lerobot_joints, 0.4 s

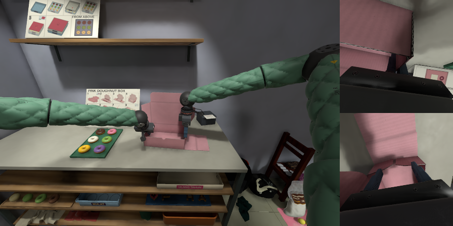R joints -46 127 35 111 109 -66 -19, 717 -383 78, 0 1 -100, -87 49 0, 79. L joints 104 13 -113 95 69 -49 64, 849 -178 36, 50 -29 -82, 50 86 0, 5. Torso joints 546. Base. Camera 146 -39 508, 84 -35 -42, -39 -92 0
{"right_j1.pos": -45.7, "right_j2.pos": 127.3, "right_j3.pos": 34.7, "right_j4.pos": 110.7, "right_j5.pos": 109.0, "right_j6.pos": -65.7, "right_j7.pos": -19.2, "right_grip.pos": 71, "left_j1.pos": 104.0, "left_j2.pos": 13.3, "left_j3.pos": -113.2, "left_j4.pos": 94.8, "left_j5.pos": 68.5, "left_j6.pos": -48.8, "left_j7.pos": 64.5, "left_grip.pos": 5, "t1.pos": 545.8, "forward.pos": 0.0, "left.pos": 0.0, "turn_left.pos": 0.0}

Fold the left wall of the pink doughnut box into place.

{"right_j1.pos": -46.0, "right_j2.pos": 127.4, "right_j3.pos": 34.4, "right_j4.pos": 110.7, "right_j5.pos": 108.4, "right_j6.pos": -65.2, "right_j7.pos": -19.0, "right_grip.pos": 72, "left_j1.pos": 103.4, "left_j2.pos": 13.2, "left_j3.pos": -113.5, "left_j4.pos": 94.6, "left_j5.pos": 67.7, "left_j6.pos": -48.8, "left_j7.pos": 65.2, "left_grip.pos": 6, "t1.pos": 545.0, "forward.pos": 0.2, "left.pos": -0.1, "turn_left.pos": 0.0}
